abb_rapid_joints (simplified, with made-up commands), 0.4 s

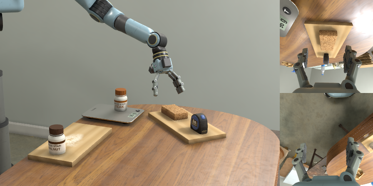R joints 29 0 86 0 -115 0, 515 -241 400, 0 0 -100, 0 100 0, 104. L joints 8 47 56 65 -48 -33, 460 639 278, 50 0 -87, 0 100 0, 96. Torso joints 706. Camera 2042 -255 828, -86 42 -29, 43 90 1
T_ROB_R: MoveAbsJ [29.3,0.0,85.5,0.0,-114.8,0.0], v10, fine, tool0;
T_ROB_R: g_MoveTo 104.0;
T_ROB_L: MoveAbsJ [7.9,46.8,56.2,64.9,-48.2,-33.0], v10, fine, tool0;
T_ROB_L: g_MoveTo 95.8;
Set_torso [705.7];

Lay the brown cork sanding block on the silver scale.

T_ROB_R: MoveAbsJ [29.3,0.0,85.4,0.0,-114.7,0.0], v10, fine, tool0;
T_ROB_L: MoveAbsJ [14.8,42.6,44.9,64.2,-46.0,-41.5], v150, fine, tool0;
T_ROB_L: g_MoveTo 89.8;
